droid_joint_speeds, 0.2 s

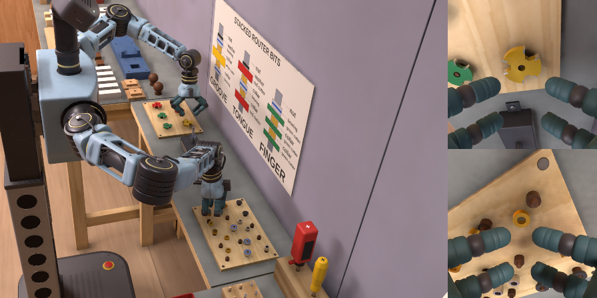R joints 106 68 -122 121 76 -71 -5, 431 -289 25, 15 -8 -98, 48 88 0, 16, tips 19 -16 108, 19 15 108, -19 15 108, -19 -15 108. L joints 110 52 -122 100 -72 67 33, 480 220 62, -2 -17 -98, 99 -13 0, 34, tips 19 26 110, 19 -25 109, -19 -25 109, -19 25 109. Torso joints 650. Base. Camera 6 -1347 1044, 31 76 -57, 94 -32 9

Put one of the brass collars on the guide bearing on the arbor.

[-0.08, -0.02, -0.02, -0.02, -0.08, 0.07, 0.03, 0.95, 0.000, 0.012, -0.005, 0.000, -0.015, -0.005, 0.000, -0.015, -0.005, 0.000, 0.015, -0.005, 0.00, 0.00, 0.00, 0.01, 0.00, 0.00, 0.00, 0.69, 0.000, 0.000, 0.000, 0.000, 0.000, 0.000, 0.000, 0.000, 0.000, 0.000, 0.000, 0.000, 0.000, 0.000, 0.000, 0.00]
